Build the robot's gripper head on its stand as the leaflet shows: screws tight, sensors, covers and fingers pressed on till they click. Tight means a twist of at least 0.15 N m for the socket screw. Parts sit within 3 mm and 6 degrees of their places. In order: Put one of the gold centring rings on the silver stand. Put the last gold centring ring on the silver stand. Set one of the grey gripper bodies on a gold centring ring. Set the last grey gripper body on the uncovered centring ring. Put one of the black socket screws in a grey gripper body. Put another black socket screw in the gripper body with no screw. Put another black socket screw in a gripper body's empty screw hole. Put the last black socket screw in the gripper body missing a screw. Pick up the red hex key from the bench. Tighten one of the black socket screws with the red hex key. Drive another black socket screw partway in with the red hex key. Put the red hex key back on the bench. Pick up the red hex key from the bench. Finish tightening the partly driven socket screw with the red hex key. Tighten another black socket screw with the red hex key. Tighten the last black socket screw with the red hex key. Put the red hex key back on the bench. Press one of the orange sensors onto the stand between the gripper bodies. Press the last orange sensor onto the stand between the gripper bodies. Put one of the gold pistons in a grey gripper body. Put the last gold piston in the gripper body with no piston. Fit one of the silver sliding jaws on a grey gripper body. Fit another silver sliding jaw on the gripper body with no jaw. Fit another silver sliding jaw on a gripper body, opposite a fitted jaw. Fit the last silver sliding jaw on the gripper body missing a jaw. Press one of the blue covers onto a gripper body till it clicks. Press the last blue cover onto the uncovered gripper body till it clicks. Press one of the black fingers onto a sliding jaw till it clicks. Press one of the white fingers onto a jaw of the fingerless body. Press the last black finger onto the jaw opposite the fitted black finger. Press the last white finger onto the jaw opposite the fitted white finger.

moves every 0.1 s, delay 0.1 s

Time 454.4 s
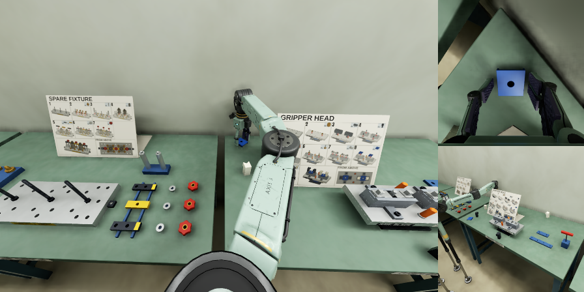C541 R530627407506600494573500569067e541568321 E501541

R499500500500499500460
R500500500500500500460
R501500500500500500460
R500500500500500500460
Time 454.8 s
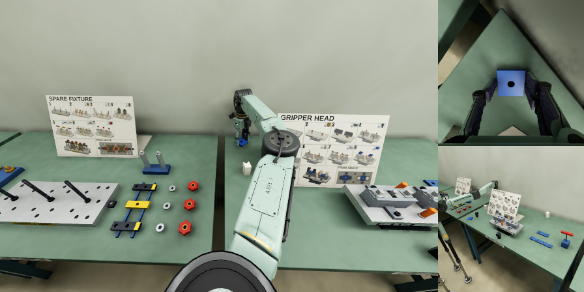C541 R530627407506600494572500569052e541568321 E501541

R500500500500500500490
R500500500500500500490
R500500500500500500490
hold
